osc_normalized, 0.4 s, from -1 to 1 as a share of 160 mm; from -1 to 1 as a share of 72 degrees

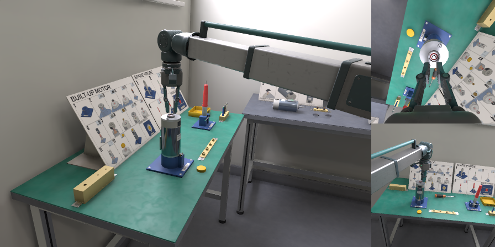R 813 -327 222, 0 0 -100, 88 48 0, 15. Base. Camera 452 498 500, 33 -88 -35, -93 -35 2

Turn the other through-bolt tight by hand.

[-0.002, -0.062, -0.006, 0.001, 0.000, 0.208, 0.69, 0.000, 0.000, 0.000]
